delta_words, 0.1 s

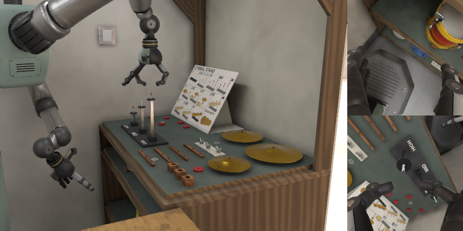R -90 201 1311, 0 100 0, -99 0 12, 37, tips 0 -28 129, 23 102 129, 0 27 131, -23 103 129. L -398 603 1276, 37 83 42, 81 -6 -58, 126, tips 0 76 145, 23 -74 147, 0 -74 147, -23 -74 147. Base. Camera 1254, 0 24 97, 100 1 0

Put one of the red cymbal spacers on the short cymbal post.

R right 5 down 16 away 46 cw 5 open 1t500500500i500500500m500501500r500500500 L away 1 tipaway 0 B500500500
